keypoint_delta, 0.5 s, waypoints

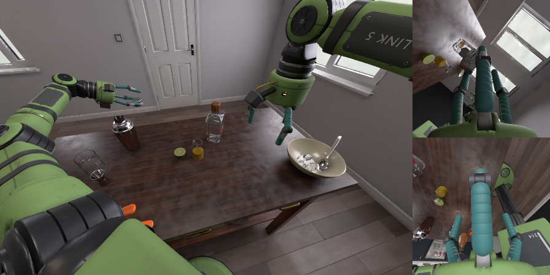R 176 239 296, 0 100 0, 86 0 -51, 102. L -319 293 589, 77 43 46, -26 -45 85, 52. Camera 545, 0 67 74, 100 0 0

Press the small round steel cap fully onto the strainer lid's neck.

R500500500 L478503462499497500490502522
